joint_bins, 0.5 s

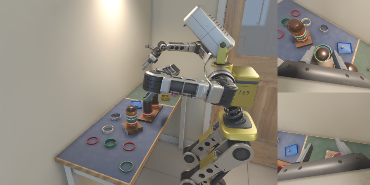R joints 114 76 -106 101 -94 55 15, 540 -379 195, 66 13 -74, 21 -98 1, 76. L joints 101 17 -97 123 59 -99 -66, 419 32 145, 66 11 -74, 17 -99 0, 58. Torso joints 335. Base. Camera 190 1043 640, 24 -88 -41, -97 -25 -3

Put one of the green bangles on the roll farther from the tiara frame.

128 128 128 128 128 128 128 176 103 123 99 123 92 140 144 129 128 128 128 128
